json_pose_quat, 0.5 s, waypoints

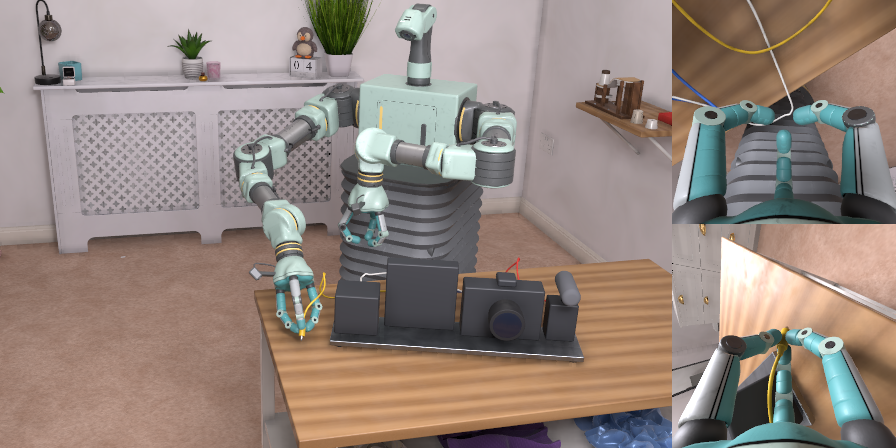R 718 22 41, 56 49 -67, -64 -27 -72, 7, tips 0 -12 146, 9 6 146, -11 7 146. L 403 25 112, 2 -3 -100, 58 -82 4, 24, tips 0 20 133, 17 -10 133, -17 -10 133. Base. Camera 2039 726 854, -84 -40 -36, -44 90 2
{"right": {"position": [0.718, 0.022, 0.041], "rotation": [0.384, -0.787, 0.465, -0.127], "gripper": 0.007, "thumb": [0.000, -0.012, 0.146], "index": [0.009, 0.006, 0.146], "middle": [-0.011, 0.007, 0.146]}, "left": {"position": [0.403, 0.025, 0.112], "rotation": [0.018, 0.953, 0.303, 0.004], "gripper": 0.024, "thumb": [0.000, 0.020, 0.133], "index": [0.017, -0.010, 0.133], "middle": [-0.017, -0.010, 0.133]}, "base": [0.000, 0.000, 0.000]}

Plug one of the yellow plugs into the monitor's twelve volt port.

{"right": {"position": [0.733, 0.029, 0.029], "rotation": [0.385, -0.787, 0.464, -0.129], "gripper": 0.000, "thumb": [0.000, 0.003, 0.139], "index": [-0.009, -0.005, 0.134], "middle": [0.007, -0.004, 0.135]}, "left": {"position": [0.405, 0.019, 0.100], "rotation": [-0.001, 0.945, 0.328, 0.001], "thumb": [0.000, 0.021, 0.133]}}
